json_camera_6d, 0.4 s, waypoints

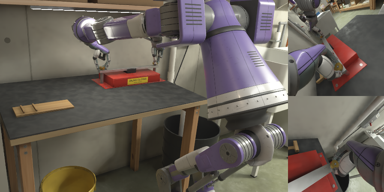R 67 -201 1579, -6 94 33, 34 -29 90, 19, tips 8 28 124, 24 61 125, 6 62 124, -10 43 56. L -222 -155 1397, -7 94 35, -91 9 -41, 19, tips 17 -27 124, 23 -65 126, 6 -57 123, -10 -43 56. Base. Camera 433, 7 -94 -34
{"right": {"position": [0.067, -0.201, 1.579], "rotation": [-0.940, -0.166, 0.299, 0.336, -0.291, 0.896], "gripper": 0.019, "thumb": [0.008, 0.028, 0.124], "index": [0.024, 0.061, 0.125], "middle": [0.006, 0.062, 0.124], "ring": [-0.010, 0.043, 0.056]}, "left": {"position": [-0.222, -0.155, 1.397], "rotation": [0.415, 0.342, -0.843, -0.907, 0.088, -0.411], "gripper": 0.019, "thumb": [0.017, -0.027, 0.124], "index": [0.023, -0.065, 0.126], "middle": [0.006, -0.057, 0.123], "ring": [-0.010, -0.043, 0.056]}, "base": [0.000, 0.000, 0.000]}

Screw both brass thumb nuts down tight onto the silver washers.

{"right": {"position": [0.066, -0.201, 1.579], "rotation": [-0.936, -0.171, 0.307, 0.346, -0.288, 0.893], "gripper": 0.004, "thumb": [0.028, 0.058, 0.111], "index": [0.021, 0.047, 0.120], "middle": [0.006, 0.048, 0.118], "ring": [-0.010, 0.043, 0.056]}, "left": {"position": [-0.221, -0.153, 1.394], "rotation": [0.368, 0.336, -0.867, -0.927, 0.068, -0.368], "gripper": 0.000, "thumb": [0.017, -0.056, 0.114], "index": [0.021, -0.044, 0.119], "middle": [0.006, -0.047, 0.119], "ring": [-0.010, -0.043, 0.056]}, "base": [0.000, 0.000, 0.000]}
